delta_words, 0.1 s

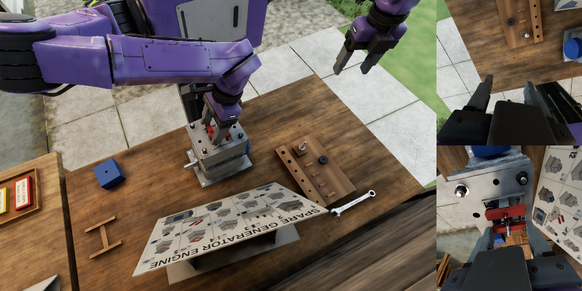R -38 495 303, -31 94 -15, 42 0 -91, 61. L 331 412 434, 0 100 0, -100 0 0, 60. Base. Camera 1539, -3 89 46, 100 4 0

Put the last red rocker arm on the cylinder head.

R down 1 open 15 L right 0 B500500500
